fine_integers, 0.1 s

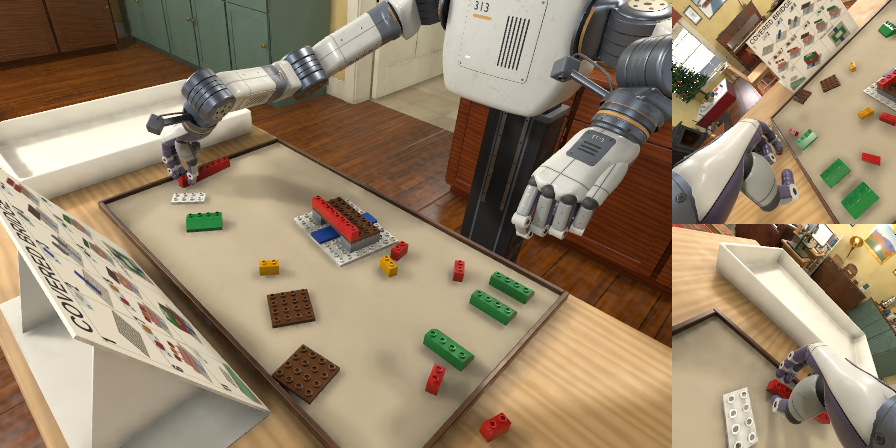R 670 -354 30, -1 0 -100, 11 -99 0, 25, tips 15 27 124, 24 67 125, 6 67 125, -10 41 64, -21 40 58. L 521 316 180, 0 0 -100, -98 18 0, 15, tips 17 -26 106, 17 -68 108, 6 -43 74, -10 -40 66, -22 -39 59. Base. Camera 1029 460 519, -57 -57 -59, -72 69 3
66961,-35414,2974,31346,1786,-157,2542,1501,2655,12416,2419,6716,12531,638,6678,12482,-960,4135,6387,-2140,3955,5803,52068,31558,18047,-20108,24106,-19,1486,1747,-2580,10641,1733,-6788,10774,635,-4342,7399,-964,-4009,6582,-2152,-3899,5921,0,0,0

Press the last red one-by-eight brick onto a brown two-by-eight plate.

66960,-35413,4828,31348,1786,-148,2586,1439,2638,12416,2417,6723,12529,636,6687,12479,-962,4136,6507,-2078,3927,5852,52062,31560,18051,-20113,24117,-40,1495,1751,-2573,10642,1744,-6802,10810,635,-4343,7409,-968,-4069,6560,-2143,-3887,5872,0,-2,0
